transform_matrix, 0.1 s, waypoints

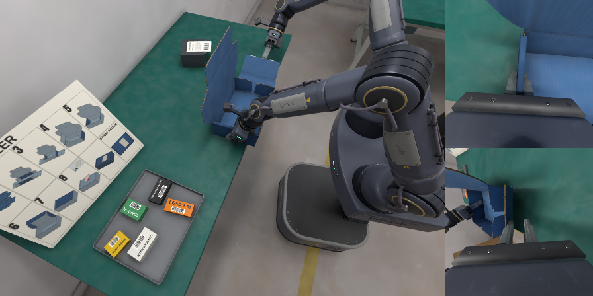R 500 -347 76, 24 68 -69, 2 -72 -70, 23. L 576 25 24, 46 -8 -88, -15 -99 1, 9. Base. Camera 504 473 711, 11 -49 -87, -98 -20 -1
right matrix: 0.970 0.016 0.243 0.500 -0.158 -0.719 0.677 -0.347 0.185 -0.695 -0.695 0.076; gripper: 0.023
left matrix: 0.874 -0.151 0.462 0.576 -0.130 -0.989 -0.077 0.025 0.468 0.007 -0.884 0.024; gripper: 0.009
base: 0.000 0.000 0.000

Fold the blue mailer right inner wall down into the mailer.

right matrix: 0.978 -0.017 0.207 0.504 -0.157 -0.714 0.682 -0.334 0.137 -0.700 -0.701 0.083; gripper: 0.048
left matrix: 0.871 -0.155 0.466 0.575 -0.134 -0.988 -0.079 0.024 0.472 0.007 -0.881 0.025; gripper: 0.000
